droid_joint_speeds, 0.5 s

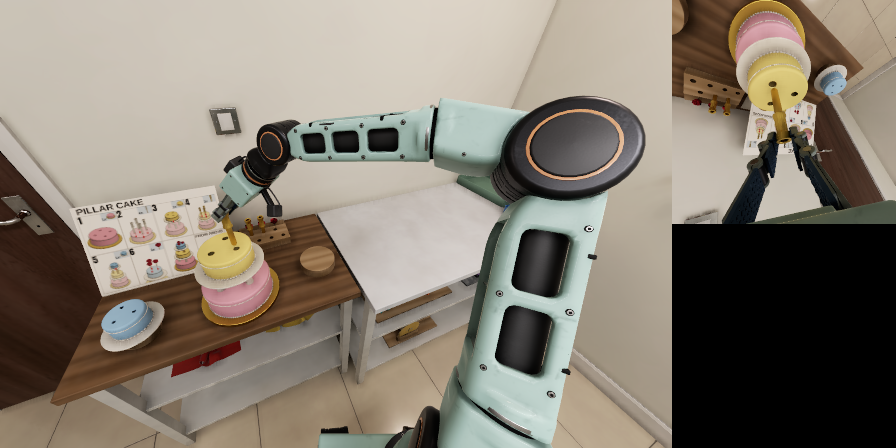R joints 32 36 90 102 -33 34 -6, 472 414 341, 27 68 -68, -93 37 0, 22. Torso joints 279. Base. Camera 7 135 650, 80 0 -60, 0 -100 0

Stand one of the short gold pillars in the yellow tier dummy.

[-0.03, 0.03, -0.17, 0.20, -0.07, -0.27, 0.02, 0.91, 0.000, 0.000, 0.000, 0.000]
